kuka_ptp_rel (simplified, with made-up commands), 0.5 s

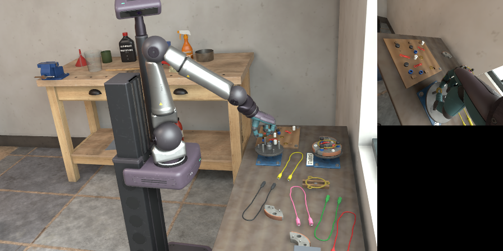R joints 51 -2 65 126 34 22 -45, 425 142 78, 0 0 -100, 85 52 0, 5, tips 18 32 106, 18 60 107, 6 44 64, -10 42 57, -22 42 52. Torso joints 570. Base. Camera 662 -1427 829, -31 87 -39, 95 29 -10

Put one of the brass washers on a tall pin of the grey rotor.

PTP_REL {A1 -0.43, A2 2.63, A3 0.67, A4 0.01, A5 -4.80, A6 -2.15, A7 3.77}
GRIP(2.3)
